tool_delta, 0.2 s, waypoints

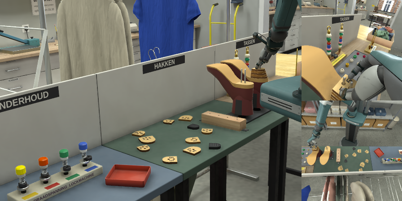R 504 407 1949, -42 86 28, 54 -1 84, 15, tips 17 26 124, 16 68 125, 7 43 74. Base. Camera 1440, -1 28 96, 100 4 0

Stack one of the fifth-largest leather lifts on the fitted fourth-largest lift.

R502499496501500500527t497476500i499524499m500500500 B500500500
